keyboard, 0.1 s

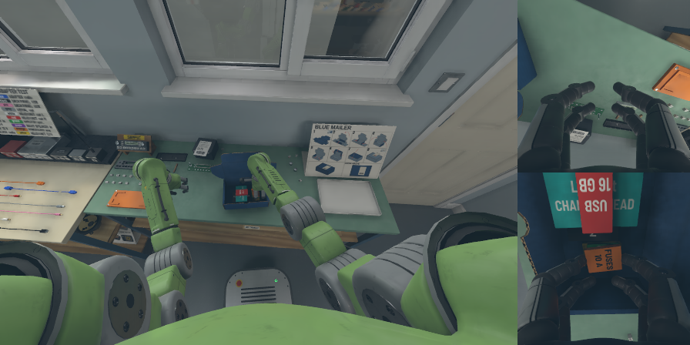R 1 816 427, 0 100 0, -8 0 100, 46, tips 18 -30 147, 18 32 147, -18 20 144, -18 -20 144. L -375 715 390, -6 97 25, -97 1 -23, 26, tips 18 21 147, 18 -21 147, -18 -21 147, -18 21 146. Base. Camera 856, 0 83 56, 100 0 0

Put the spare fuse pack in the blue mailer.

R> z2 thumb 0 -2 0 index 0 2 0 middle 0 1 0 ring 0 -1 0
